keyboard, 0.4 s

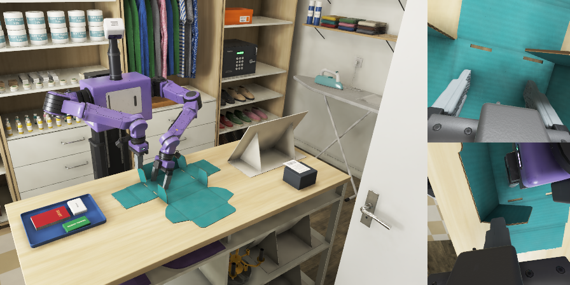R -317 828 1438, -1 100 0, 65 0 -76, 0. L -222 904 1413, -22 95 -21, -69 0 73, 84. Base. Camera 923, 2 44 90, 100 -4 0

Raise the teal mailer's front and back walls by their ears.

R> d24 r5 s29 k5 l4
